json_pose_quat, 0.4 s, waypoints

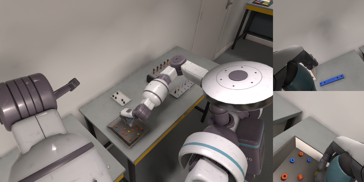R 637 -17 19, 9 -2 -100, 98 -18 9, 0, tips 25 45 133, 27 71 136, 8 54 87. L 502 515 675, 0 0 -100, -100 0 0, 119, tips 21 14 152, 30 -130 154, 6 -130 154. Base. Camera 100 610 1130, 41 -59 -70, -83 -56 -2
{"right": {"position": [0.637, -0.017, 0.019], "rotation": [0.035, 0.769, 0.638, 0.029], "gripper": 0.000, "thumb": [0.025, 0.045, 0.133], "index": [0.027, 0.071, 0.136], "middle": [0.008, 0.054, 0.087]}, "left": {"position": [0.502, 0.515, 0.675], "rotation": [0.001, -0.707, 0.707, -0.001], "gripper": 0.119, "thumb": [0.021, 0.014, 0.152], "index": [0.030, -0.130, 0.154], "middle": [0.006, -0.130, 0.154]}, "base": [0.000, 0.000, 0.000]}

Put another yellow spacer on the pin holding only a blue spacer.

{"right": {"position": [0.594, -0.156, 0.059], "rotation": [0.037, 0.781, 0.623, 0.027], "thumb": [0.025, 0.048, 0.132], "index": [0.028, 0.068, 0.134], "middle": [0.008, 0.055, 0.081]}}
